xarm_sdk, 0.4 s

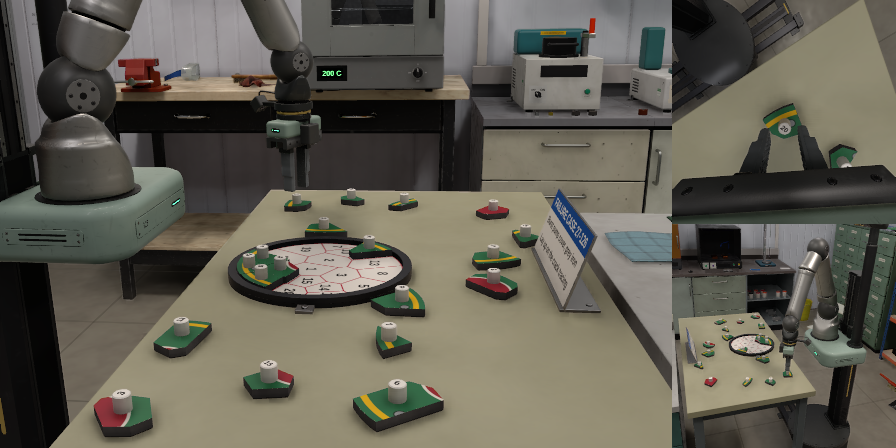R 339 225 51, 0 0 -100, 42 91 0, 32. Base. Camera 599 -1070 354, -14 95 -28, 99 14 -2
arm.set_servo_cartesian([338.8, 225.1, 51.3, 179.9, 0.1, 155.1])
arm.set_gripper_position(248)
base.move(0.0, 0.0, 0.0)

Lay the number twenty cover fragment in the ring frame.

arm.set_servo_cartesian([338.7, 225.6, 33.4, 179.9, 0.1, 155.1])
base.move(0.0, -0.1, 0.0)
